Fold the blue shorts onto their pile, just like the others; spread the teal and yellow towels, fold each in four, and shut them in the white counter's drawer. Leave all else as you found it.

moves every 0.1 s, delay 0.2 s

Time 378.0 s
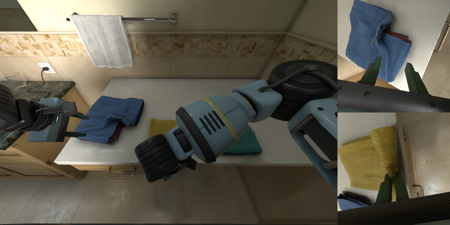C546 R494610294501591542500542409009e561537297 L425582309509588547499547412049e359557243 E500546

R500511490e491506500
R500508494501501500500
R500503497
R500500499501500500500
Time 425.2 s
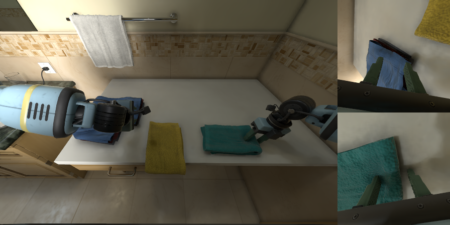C546 R598620317486599502598514489056e638546250 L460597338500571570500570429044e391529283 E500546

R501504500
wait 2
R500504500500500499495
R499504500500500500500
R499504500500500501494
R499504500500500501500
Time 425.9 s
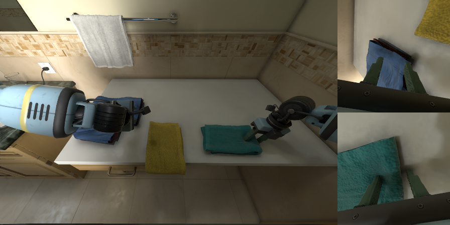C546 R598620318485599502598515490051e638546250 L460597338500571570500570429044e391529283 E500546

R499504499500501501494
R499504500
R499504500499500501492
R498504500
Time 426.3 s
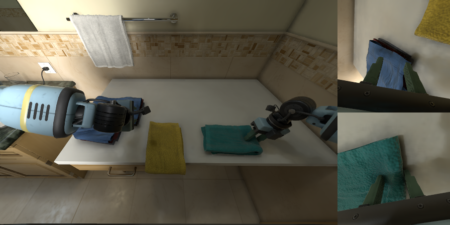C546 R597620318482598503598518489041e638546249 L460597338500571570500570429044e391529283 E500546

R499505499500500501495
R499504499500500501500
R499505499499500501494
R498505499499500502500
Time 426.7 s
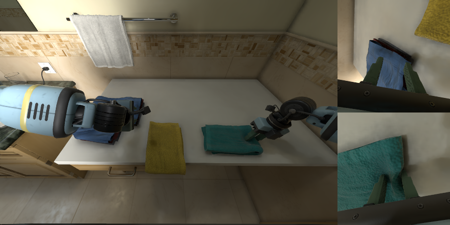C546 R596620318479598503597521489030e638546249 L460597338500571570500570429044e391529283 E500546

R498504499500500502493
R498504499500500503500
R498505500500500503493
R498505500500500503500
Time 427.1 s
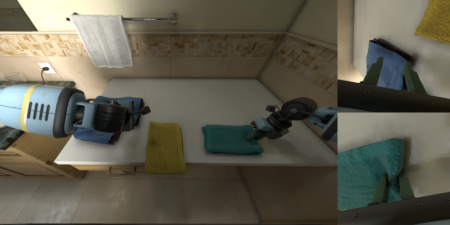C546 R595620318475597503596525490021e639546248 L460597338500571570500570429044e391529283 E500546

R498504499500500504491
R497504499500500505491
R498504500500500505500
R497504500500500504500
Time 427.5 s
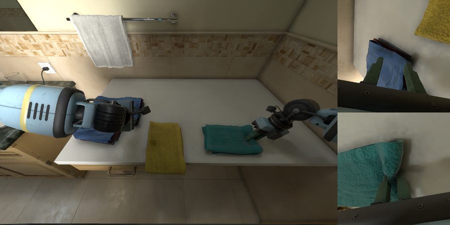C546 R594620318469595504595531490013e639547247 L460597338500571570500570429044e391529283 E500546

R497504500500500503493
R497503500
R497503499499500500494
R497504499499500500494
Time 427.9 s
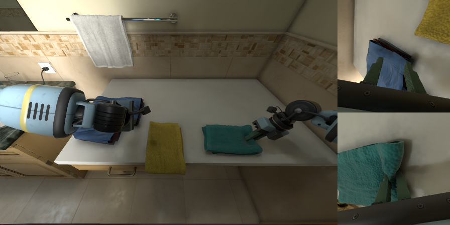C546 R593619318465594504593535490012e639547247 L460597338500571570500570429044e391529283 E500546

R498504500500500500494
hold
hold
hold
hold
